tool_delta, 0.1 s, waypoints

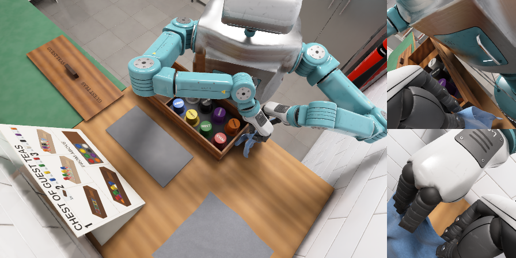R 239 695 313, -1 100 0, 74 1 -68, 0, tips 17 37 124, 22 51 126, 8 50 124. L 292 695 367, 0 100 0, 74 0 -67, 0, tips 13 -38 126, 21 -51 125, 3 -50 127. Base. Camera 844, 3 90 43, 100 -3 0

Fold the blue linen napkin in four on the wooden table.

R499500501500500500500t504540479i496474486m497489494 L500500502500500500501t507457476i498526486m503516491 B500500500
